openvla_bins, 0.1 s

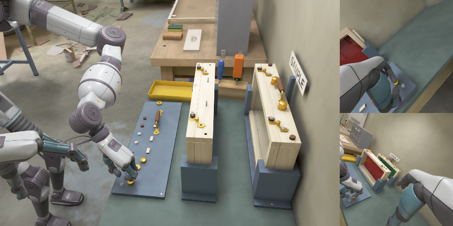R -253 134 563, 33 67 67, 88 -48 4, 119, tips 21 -14 152, 30 130 154, 6 130 155. L -166 229 953, 7 78 62, -91 -21 36, 4, tips 24 -40 134, 27 -76 136, 9 -54 93. Base. Camera 783, -6 -78 -62

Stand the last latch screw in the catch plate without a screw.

128 128 128 128 128 128 255 128 128 128 128 128 128 128 128 128 127 132 126 128 128 128 9 128 128 128 128 128 128 128 128 128 128 128 128
